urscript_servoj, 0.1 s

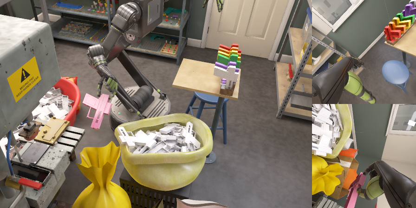R joints -19 35 75 112 50 -74 -75, 236 -708 158, 16 -79 -60, 98 21 -1, 24, tips 15 20 124, 16 73 125, 6 45 62, -10 43 56, -22 42 51. L joints 90 89 -59 131 85 -85 42, 364 339 262, 0 0 -100, -100 0 0, 96, tips 15 12 123, 21 -106 124, 4 -106 125, -13 -107 122, -28 -104 102. Torso joints 331. Base. Camera 899 -1493 975, -34 68 -65, 88 48 4
servoj([-0.3386, 0.6192, 1.3144, 1.9549, 0.8742, -1.2960, -1.3032]) # right
rq_move(190) # right
set_thumb([0.015, 0.020, 0.124]) # right
set_index([0.016, 0.073, 0.125]) # right
set_middle([0.006, 0.045, 0.062]) # right
set_ring([-0.010, 0.043, 0.056]) # right
set_little([-0.022, 0.042, 0.051]) # right
servoj([1.5658, 1.5543, -1.0358, 2.2935, 1.4867, -1.4918, 0.7400]) # left
rq_move(0) # left
set_thumb([0.015, 0.012, 0.123]) # left
set_index([0.021, -0.106, 0.124]) # left
set_middle([0.004, -0.106, 0.125]) # left
set_ring([-0.013, -0.107, 0.122]) # left
set_little([-0.028, -0.104, 0.102]) # left
set_torso([0.331])
set_base([0.000, 0.000, 0.0000])

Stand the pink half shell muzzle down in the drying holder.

servoj([-0.2743, 0.7422, 1.1766, 1.9970, 0.8372, -1.4475, -1.0390]) # right
rq_move(230) # right
set_thumb([0.018, 0.045, 0.118]) # right
set_index([0.019, 0.049, 0.118]) # right
set_ring([-0.010, 0.044, 0.055]) # right
